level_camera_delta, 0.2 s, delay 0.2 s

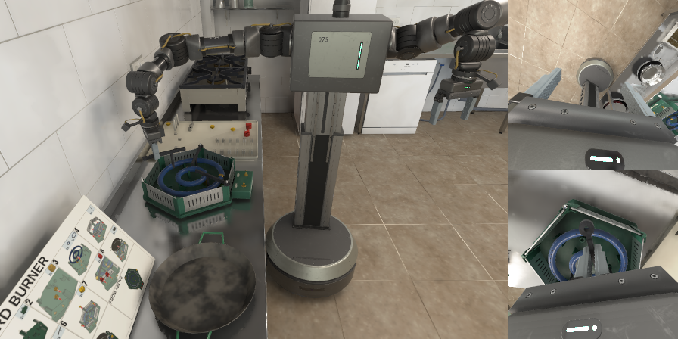R -389 618 1060, 0 100 0, -47 0 88, 7. L 607 406 913, 0 100 0, -96 0 -27, 110. Base. Camera 790, -1 54 84, 100 1 0

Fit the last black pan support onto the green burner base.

R504510457500504500493 L500500501 B500500500
